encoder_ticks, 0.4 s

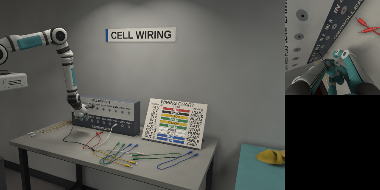R joints 24 67 106 -47 -39 -137, 614 -117 120, 65 21 -73, -74 38 -56, 21, tips 0 28 98, 13 -4 147, -7 -11 122, -9 11 146, -26 -8 109. Torso joints 953. Base. Camera -720 -1226 643, 89 42 -20, 43 -90 1
2318,2812,3259,1515,1605,486,21,0,28,98,13,-4,147,-7,-11,122,-9,11,146,-26,-8,109,953,0,0,2048

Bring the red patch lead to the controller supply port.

2474,2863,3110,1032,1567,658,22,0,28,100,13,-4,147,-9,-13,118,-9,12,146,-26,-8,108,953,0,0,2048
